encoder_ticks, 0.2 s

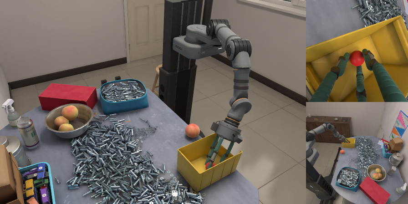R joints -1 27 82 73 87 -31 57, 654 -355 44, 21 -59 -78, 26 -73 63, 45. Torso joints 842. Base. Camera 1123 -944 866, -71 42 -57, 51 86 1
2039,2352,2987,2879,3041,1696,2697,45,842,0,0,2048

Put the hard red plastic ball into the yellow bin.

2041,2353,3003,2862,3027,1700,2707,57,842,0,0,2048
